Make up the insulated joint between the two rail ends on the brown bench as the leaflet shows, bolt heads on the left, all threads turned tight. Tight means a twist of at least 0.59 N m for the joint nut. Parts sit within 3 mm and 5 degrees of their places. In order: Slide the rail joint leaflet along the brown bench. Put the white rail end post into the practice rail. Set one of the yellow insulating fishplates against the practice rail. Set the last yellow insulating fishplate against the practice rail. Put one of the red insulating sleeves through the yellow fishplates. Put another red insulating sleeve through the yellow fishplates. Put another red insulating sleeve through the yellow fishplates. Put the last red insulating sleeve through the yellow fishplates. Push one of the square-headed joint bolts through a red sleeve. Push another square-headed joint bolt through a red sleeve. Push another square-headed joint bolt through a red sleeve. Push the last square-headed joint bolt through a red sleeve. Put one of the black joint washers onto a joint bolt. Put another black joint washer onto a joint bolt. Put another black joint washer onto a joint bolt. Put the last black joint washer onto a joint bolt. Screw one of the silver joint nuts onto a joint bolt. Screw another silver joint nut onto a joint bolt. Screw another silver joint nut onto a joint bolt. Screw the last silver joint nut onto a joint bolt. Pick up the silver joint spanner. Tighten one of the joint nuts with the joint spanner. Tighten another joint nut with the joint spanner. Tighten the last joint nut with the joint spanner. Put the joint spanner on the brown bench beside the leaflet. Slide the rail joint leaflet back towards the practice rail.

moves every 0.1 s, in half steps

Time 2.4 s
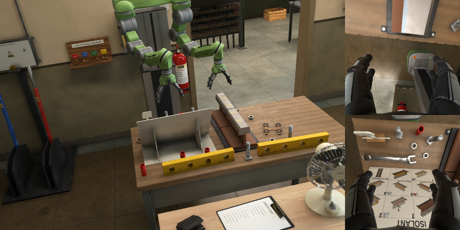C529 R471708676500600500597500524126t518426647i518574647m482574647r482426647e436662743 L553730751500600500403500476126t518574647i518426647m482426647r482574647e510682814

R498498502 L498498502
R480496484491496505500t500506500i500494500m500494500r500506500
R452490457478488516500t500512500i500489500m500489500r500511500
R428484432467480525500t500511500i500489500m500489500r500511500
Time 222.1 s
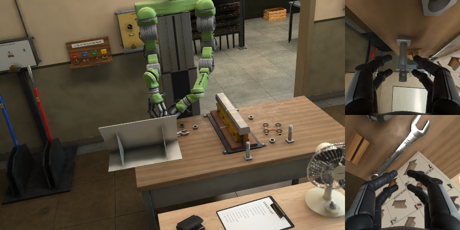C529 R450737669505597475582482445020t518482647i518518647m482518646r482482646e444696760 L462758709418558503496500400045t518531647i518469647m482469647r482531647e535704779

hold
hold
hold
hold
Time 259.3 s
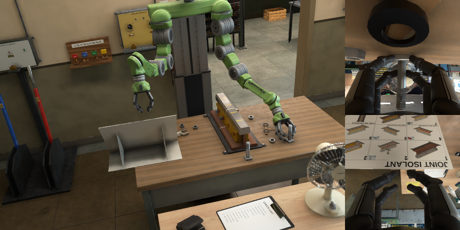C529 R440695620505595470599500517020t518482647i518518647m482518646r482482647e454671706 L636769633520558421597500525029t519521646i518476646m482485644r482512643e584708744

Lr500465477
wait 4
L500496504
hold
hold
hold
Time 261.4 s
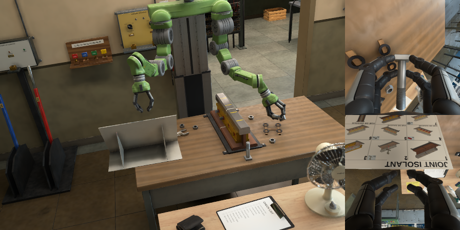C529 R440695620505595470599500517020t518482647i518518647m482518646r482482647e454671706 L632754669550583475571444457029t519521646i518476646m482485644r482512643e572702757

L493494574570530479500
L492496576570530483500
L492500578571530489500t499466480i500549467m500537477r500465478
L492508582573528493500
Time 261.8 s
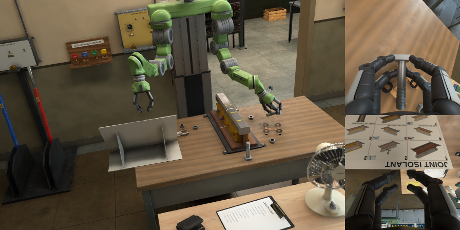C529 R440695620505595470599500517020t518482647i518518647m482518646r482482647e454671706 L631754685556582505553468422029t518521646i518476646m482485644r482512643e571701756

L492532580573526497500
L493558574564524500500i500548469
L495566550542514502500
L496558524
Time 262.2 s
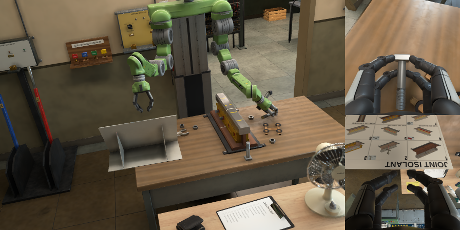C529 R440695620505595470599500517020t518482647i518518647m482518646r482482647e454671706 L630765698559576527542500409029t518521646i518476646m482485644r482512643e571702754

L499532506i500549468r500466479
hold
hold
hold
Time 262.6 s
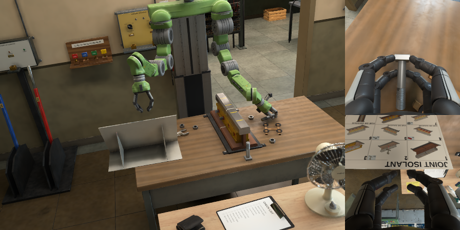C529 R440695620505595470599500517020t518482647i518518647m482518646r482482647e454671706 L629768698559576527542500409029t518521646i518477646m482485644r482513643e571703753

L500498502t500481492i500528488m500521491r500481491
L500500502t500499500i500501500m500501500r500499500
Lt500501500i500499500m500499500r500501500
Lt500501500i500499500
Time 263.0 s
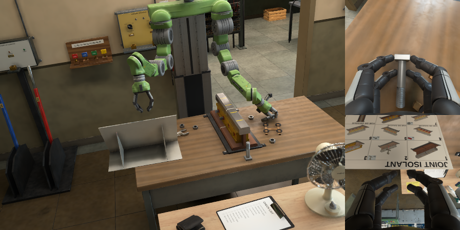C529 R440695620505595470599500517020t518482647i518518647m482518646r482482647e454671706 L629769698558576527542500409033t518523646i518474646m482482645r482515644e571703753

Lt500501499i500499499m500500499r500501499
Lt500502500i500498500m500499500r500501500
Lt500507500i500494500m500490500r500513501
Lt500506501i500496501m500488502r500514502
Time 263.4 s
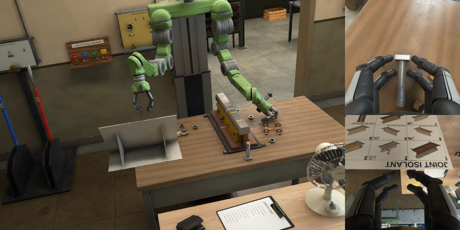C529 R440695620505595470599500517020t518482647i518518647m482518646r482482647e454671706 L629768698559576527542500409041t518528646i518471646m482477645r482521645e571703753

Lr500512502
Li500499500
hold
L500498502m500499500
Lt500501500r500501500
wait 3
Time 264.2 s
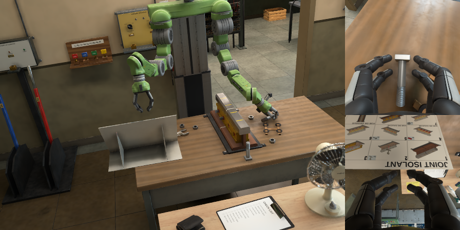C529 R440695620505595470599500517020t518482647i518518647m482518646r482482647e454671706 L629768698558576527542500409046t518531646i518469646m482470646r482530646e571703753

L502500504495500512500
L506498505487500533500
L510498505479500548500
L512502505474500554500
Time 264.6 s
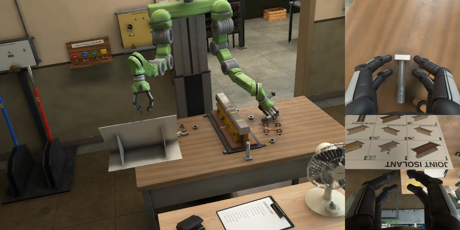C529 R440695620505595470599500517020t518482647i518518647m482518646r482482647e454671706 L630769698543588521542501409046t518531646i518469646m482469646r482531646e573701756

L509508507474500554500
L509510507477500552500
L508508503482500538500
L504504502490500519500
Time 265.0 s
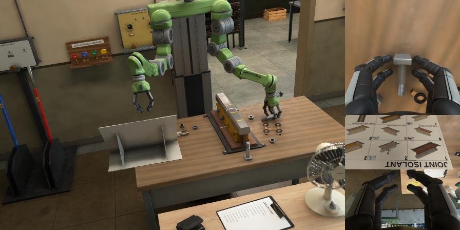C529 R440695620505595470599500517020t518482647i518518647m482518646r482482647e454671706 L631771699510599505542501409046t518531646i518469646m482469646r482531646e578700757

hold
hold
L500498502500500500500
hold
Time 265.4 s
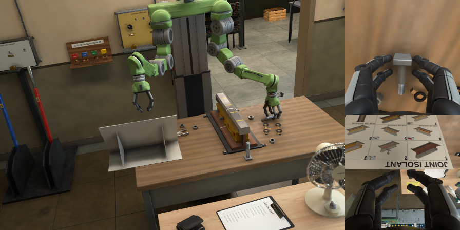C529 R440695620505595470599500517020t518482647i518518647m482518646r482482647e454671706 L631771699508600504542500409046t518531646i518469646m482469646r482531646e578699757

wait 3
L500500502
hold
L500500502
hold
hold
Lt500495500i500505500m500505500r500495500
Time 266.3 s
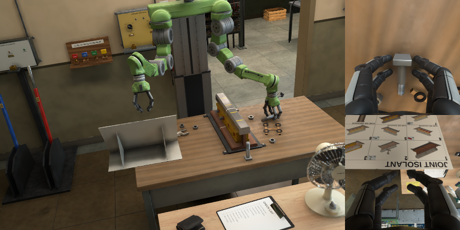C529 R440695620505595470599500517020t518482647i518518647m482518646r482482647e454671706 L631771699508600504542500409046t518531646i518469646m482470646r482530646e578699757

Lt500489500i500511500m500511500r500490500
Lt500488500i500512500m500512500r500489500
Lt500489500i500511500m500511500r500489500
Lt500488495i500519493m500515494r500485494
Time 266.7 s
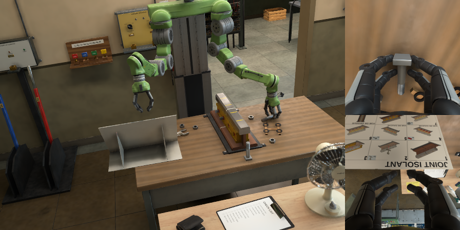C529 R440695620505595470599500517020t518482647i518518647m482518646r482482647e454671706 L631771699508600504541500409031t518523648i518475648m482482647r482518646e578699757

Lt500475488i500537481m500530483r500470484
Lt500465480i500549468m500540472r500462474
Lm500538475r500464476
Li500547470m500537476r500465477
Lt501466481r500465478
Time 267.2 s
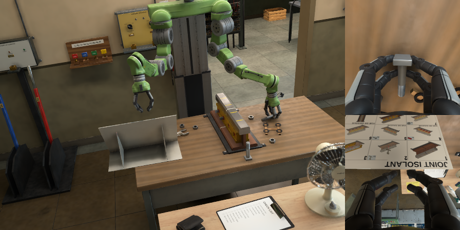C529 R440695620505595470599500517020t518482647i518518647m482518646r482482647e454671706 L631772699508600504542500409029t518522646i518477646m482485644r482514643e578700757

hold
hold
hold
hold
L500494502
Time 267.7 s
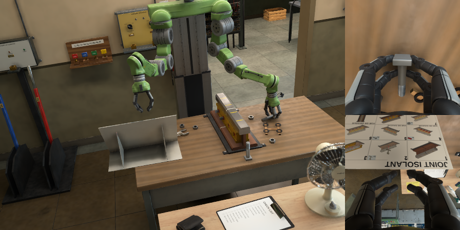C529 R440695620505595470599500517020t518482647i518518647m482518646r482482647e454671706 L631772699508600504542500409029t519522646i518477646m482485644r482514643e578700757

hold
Li500548469m500536477
hold
hold
R529506515500494500500t500501500i500499500r500502500 L500486502
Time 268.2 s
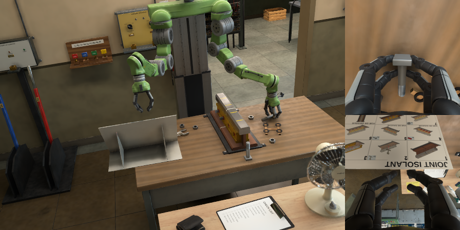C529 R440695620505595470599500517020t518482647i518518647m482518646r482482647e454671706 L631771699508600504542500409029t519522646i518477646m482485644r482514643e578699757

R560514526502486498500t500507497i500490496m500491497r500511496 L500476502
R591522537504476496500t500502500i500498500m500499500r500503500 L500464500
R604524545504470496500t500504499i500494498m500494498r500506498 L498456500
R612526547504464496500t500511496i500485494m500485494r500515494 L489452493
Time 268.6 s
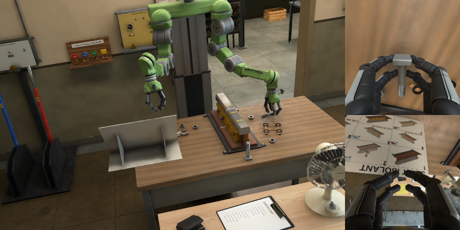C529 R459700628511596473594498533008t518487645i518511645m482512645r482489645e460675712 L630764698508600504542500409029t519522646i518477646m482485644r482514643e578698757

R612528547505460494500t500501500i500498500m500499500r500502500 L481452486500502502500
R612528545505454492500t500496502i500507503m500505503r500493503 L472460475500504502500m500536478r500466479
R612530545505452490500i500509504 L465470468500506504500
R612530545503450488500m500504502 L461480466500508504500
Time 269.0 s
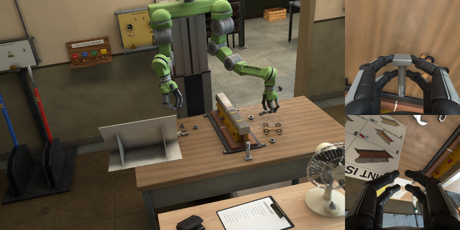C529 R482706637523595481579493560011t518486646i518513646m482513646r482486646e467679718 L624757693507600503539501408029t519522646i518477646m482485644r482514643e577695756

R612528545501448488500 L461484464500510504500
R612528545499448486500e525528515 L459488464498512504500e501492486
R612530547497448486500 L459488464497512506500e498486482
R610534547496448483500 L457488466499512506500
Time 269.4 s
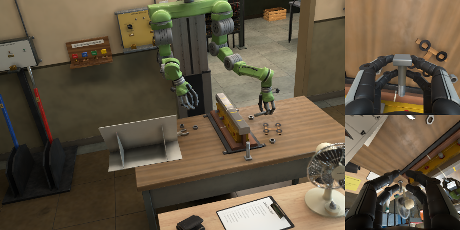C529 R505712646536593490552489585012t518486646i518514647m482514647r482485647e472684722 L616756685504600503531501405029t519522646i518477646m482485644r482514643e577693752

R608538545494448483500 L459486464497512506500
R600554540492450481500 L459488464497512506500
R589572537490452481500 L459488466498512504500t499466481i501548468m501535479r501466480
R571592531490456481500 L459486466498510504500
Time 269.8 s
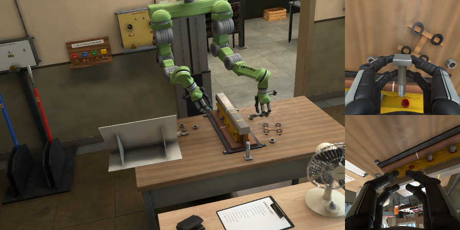C529 R526724654548588500519490598012t518486646i518514647m482514647r482485647e476692725 L608754677502600501523501403029t518522646i518477646m482485644r482514643e576691748

R558606526490458481500 L457488466498510504500
R546614521490462481500 L457496468
R541616516488466483500 L458506474500504502500
R539616516487472485500 L464514482
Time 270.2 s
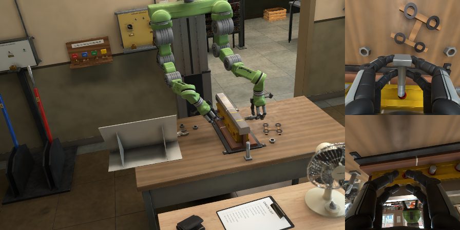C529 R536747658557581508492496600013t518486646i518514647m482514647r482485647e477702727 L600754671500600501519501402029t518522646i518477646m482485644r482513643e575690744

R543610516489478487500 L471516491
R547580517493486491500 L480516498
R549546515 L486512501
R533518509 L492506501
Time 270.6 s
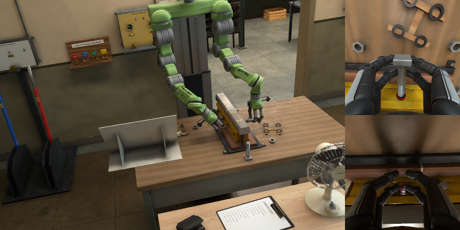C529 R545761661560579511483500598013t518486646i518514647m482514647r482485647e479707726 L596758670500600501519501402029t518522646i518477646m482485644r482513643e574692744

hold
hold
R498498500 Li501548467m501535480r501467481
L498496502
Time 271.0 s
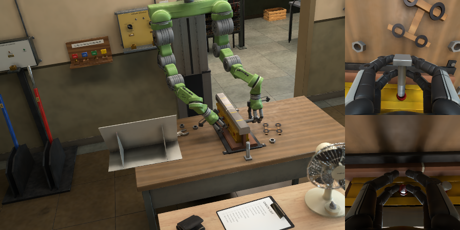C529 R546762661561579510483500599013t518486646i518514647m482514647r482485647e480707727 L596758670500600501519501402029t518522646i518477646m482485644r482513643e574692744

hold
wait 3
R498496502 L498498502
hold
hold
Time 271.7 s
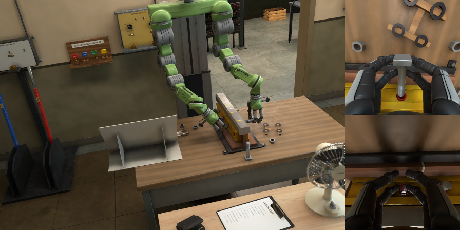C529 R546761661561579510483500599013t518486646i518514647m482514647r482485647e480707727 L596759670500600501519501402029t518522646i518477646m482485644r482514643e574692744

hold
R502498504 L490498501500502498500t501465480
R503498506 L480500498500502496500
R505498507 L476500498
R508498505 L478498498
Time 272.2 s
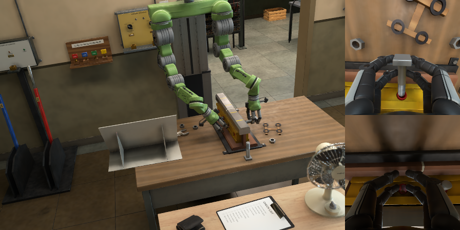C529 R547761662561579510483500599013t518486646i518514647m482514647r482485647e480707727 L593759669502600501518501402029t518522645i518477646m482485644r482514643e572692744

L480496498
L480496498
L476496498
L472496499
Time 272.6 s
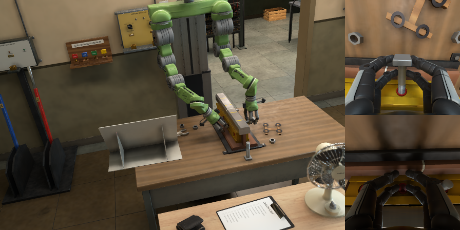C529 R548761662561579510483500599013t518486646i518514647m482514647r482485647e480707727 L589759668502600501518501402029t518522645i518477646m482485644r482514643e571692744

L468496499
L468496497
L470496497
L472496497500500502500
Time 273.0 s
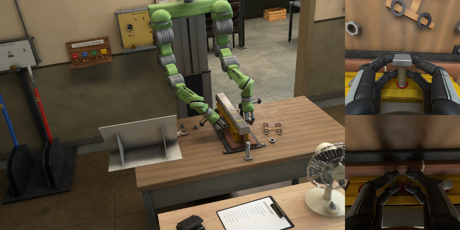C529 R548761662561579510483500599013t518486646i518514647m482514647r482485647e480707727 L583759668502600501518501402029t518522645i518477646m482485644r482514643e569692743

L482500500499500510500
L494502501497500514500
L500502502497500512500
Li500548466m501534481r501467482
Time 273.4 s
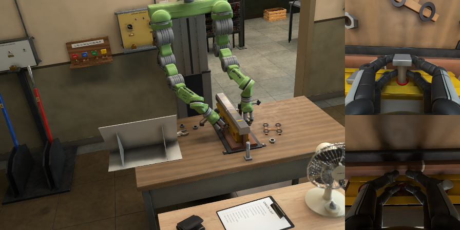C529 R548761662561579510483500599013t518486646i518514647m482514647r482485647e480707727 L581760667496600500518501402029t518522645i518477646m482485644r482514644e570692744

hold
hold
L500498502t500474488i500538480m500525488r500476488
Lt500492497i500513496m500508497r500492497
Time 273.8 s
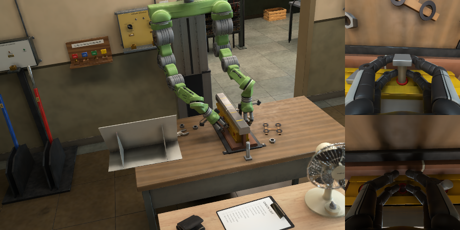C529 R548761662561579510483500599013t518486646i518514647m482514647r482485647e480707727 L580760667495600500518501402029t518522645i518477646m482485645r482514644e570692744

Lt500501500i500500501m500499500r500501500
Lt500501500i500499500r500501500
Lt500501500i500499500m500499500r500501500
Lt500501500i500499500m500499500r500501500
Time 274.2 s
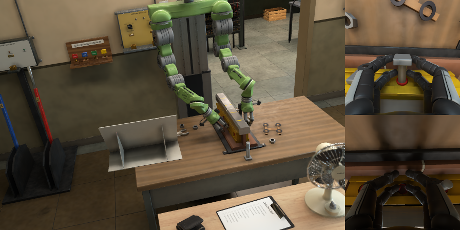C529 R548761662561579510483500599013t518486646i518514647m482514647r482485647e480707727 L581760667495600500518500402034t518525646i518474647m482483645r482516645e570692743

Lt500506500i500495500m500491500r500509500
Lt500512500i500490500m500484501r500516501
Lt500508501i500493500m500487501
Lt500503501i500497500m500492501
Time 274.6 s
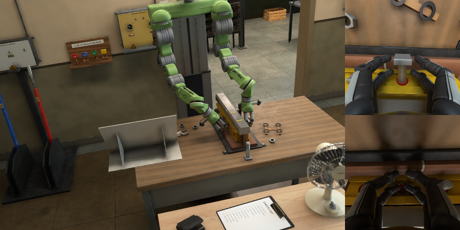C529 R548761662561579510483500599013t518486646i518514647m482514647r482485647e480707727 L581760667495600500518500402049t518533646i518468647m482472646r482527645e570692743

L502500502500500504500r500504501
L514504505498500522500t500499500
L527508507494502542500m500499500
L535508508491502553500
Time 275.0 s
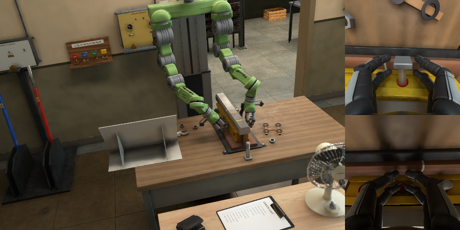C529 R547761662561579510483500599013t518486646i518514647m482514647r482485647e480707727 L583761668481598498517501401051t518534647i518467647m482467647r482533646e574692743

L537508508488500555500
L535508508489500553500
L529508507489500545500
L518504506493500525500
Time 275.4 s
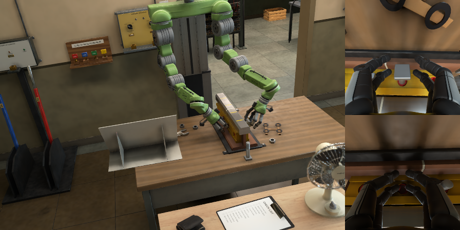C529 R548761662561579510483500599013t518486646i518514647m482514647r482485647e480707727 L589763668447584491516500401051t518534647i518467647m482467646r482533646e585692739

hold
L498498502500500500500
hold
L498498502
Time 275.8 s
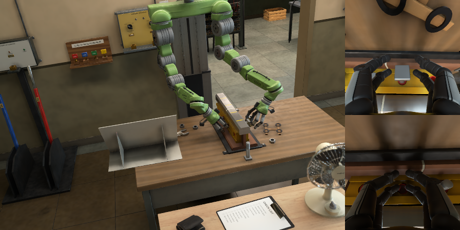C529 R548761662561579510483500599013t518486646i518514647m482514647r482485647e480707727 L590763669443582491516500401051t518534647i518467647m482467646r482533646e586692739

hold
hold
Lm500510500r500490500
Lm500513500r500487500
Lm500519495r500481495
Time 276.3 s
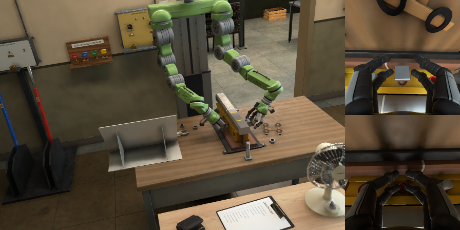C529 R548761662561579510483500599013t518486646i518514647m482514647r482485647e480707727 L590763669444582491516500401051t518534647i518467647m482474647r482526647e586692739

Lm500519494r500481494
Lm500519494r500481494
Lm500519493r500481493
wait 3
L488492501498500500500
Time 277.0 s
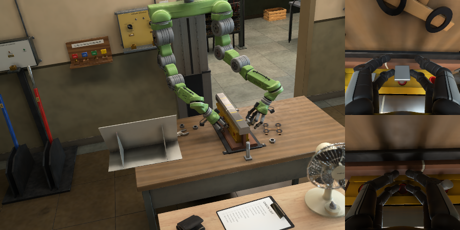C529 R548761662561579510483500599013t518486646i518514647m482514647r482485647e480707727 L590763669444582491516500401051t518534647i518467647m482477646r482523646e586692739

L476486500496500500500
L468488497
L466492497
L466494495
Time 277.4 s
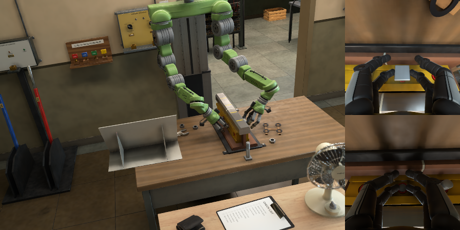C529 R548761662561579510483500599013t518486646i518514647m482514647r482485647e480707727 L584761668444582489516498401051t518534647i518467647m482477646r482523646e583692741

L468496497500500502500
L480496498
hold
Rr500502499 L498496502
hold
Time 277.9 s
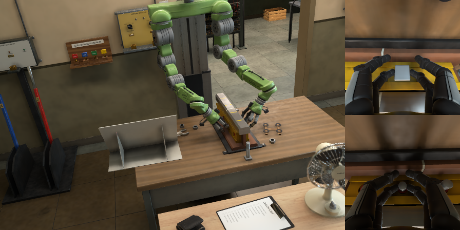C529 R548761662561579510483500599013t518486646i518514647m482516647r482484647e480707727 L580761667443582489516499401051t518534647i518467647m482477646r482523646e582693741

Rm500498499r500503499
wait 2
Rt500496500i500504500m500501500r500500499 L492496499498500500500
Rm500502500r500499500 L486496499
Rr500499500 L488498499498500500500
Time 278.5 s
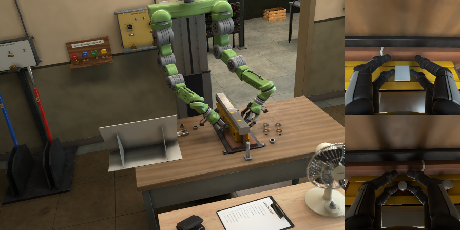C529 R548761662561579510483500599019t518482646i518517647m482517647r482483646e480707727 L579761667444582489516498401051t518534647i518467647m482477646r482523646e581693742

hold
Rm500501500r500499500 L498498502
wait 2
L498498502m500510497r500490497
Lm500501500r500499500
